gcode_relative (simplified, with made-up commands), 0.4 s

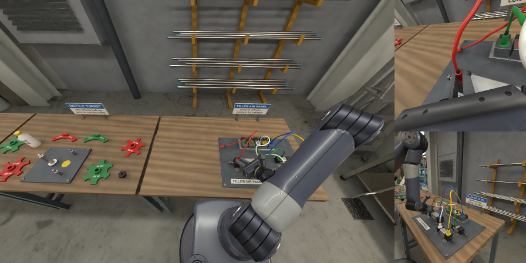R 398 -64 68, 69 51 -50, 60 -80 0, 13. Base. Head 4 50. Camera 18 158 767, 64 4 -77, 7 -100 0

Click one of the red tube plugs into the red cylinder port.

G91 G1 X0.0 Y-0.1 Z-1.0 A0.0 B0.0 C0.0 S25.9
